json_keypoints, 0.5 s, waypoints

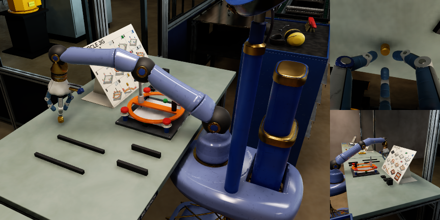R 689 172 62, 16 5 -99, 24 97 9, 34, tips 0 -25 147, 22 13 147, -22 12 147. Base. Camera -182 974 747, 36 -77 -53, -90 -43 0
{"arm": {"points": [668.8, 165.9, 180.5, 682.2, 145.3, 60.0, 695.0, 197.8, 64.6], "thumb": [0.0, -25.2, 146.8], "index": [21.8, 12.5, 146.9], "middle": [-21.7, 12.4, 146.7]}, "base": [0.0, 0.0, 0.000]}

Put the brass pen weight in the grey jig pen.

{"arm": {"points": [673.5, 168.0, 139.0, 686.8, 147.4, 18.4, 699.6, 200.0, 23.1], "thumb": [0.0, -25.3, 146.8], "index": [21.2, 12.2, 146.8], "middle": [-21.2, 12.1, 146.7]}, "base": [0.0, 0.2, 0.000]}
